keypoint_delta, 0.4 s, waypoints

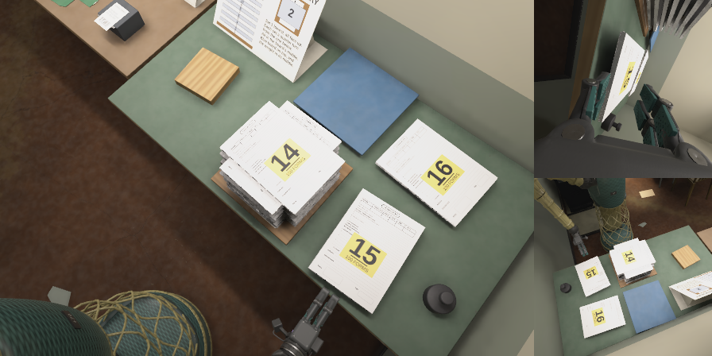R 84 1078 46, 56 34 75, 20 -94 28, 52. Base. Camera 1160, -6 93 35, 100 7 0

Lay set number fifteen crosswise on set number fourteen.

R539535529504481507495520496 B500500500
